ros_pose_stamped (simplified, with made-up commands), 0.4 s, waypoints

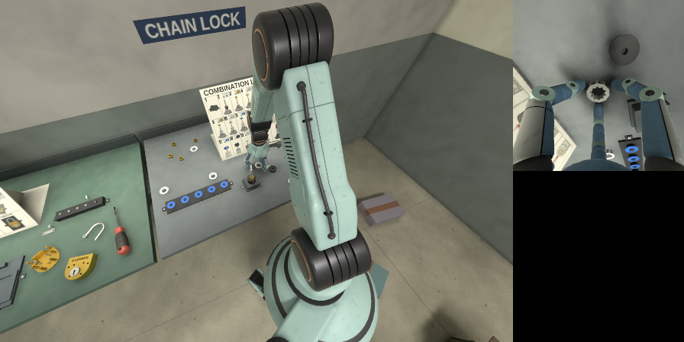R 372 -206 16, -1 0 -100, -41 91 0, 46, tips 0 -31 147, 26 16 147, -26 16 147. Base. Camera 23 159 672, 41 -41 -82, -71 -71 0
pose: {position: {x: 0.3720, y: -0.2059, z: 0.0159}, orientation: {x: 0.210, y: -0.978, z: 0.000, w: 0.004}}
gripper: {position: 0.0457}
thumb: {thumb_x: 0.0000, thumb_y: -0.0312, thumb_z: 0.1470}
index: {index_x: 0.0263, index_y: 0.0158, index_z: 0.1470}
middle: {middle_x: -0.0264, middle_y: 0.0155, middle_z: 0.1466}
base: {forward: 0.0000, left: 0.0000, turn_left: 0.000}

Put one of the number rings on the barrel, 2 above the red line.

pose: {position: {x: 0.3719, y: -0.2062, z: 0.0155}, orientation: {x: 0.209, y: -0.978, z: 0.000, w: 0.004}}
gripper: {position: 0.0343}
thumb: {thumb_x: 0.0000, thumb_y: -0.0252, thumb_z: 0.1470}
index: {index_x: 0.0213, index_y: 0.0128, index_z: 0.1470}
middle: {middle_x: -0.0224, middle_y: 0.0125, middle_z: 0.1466}
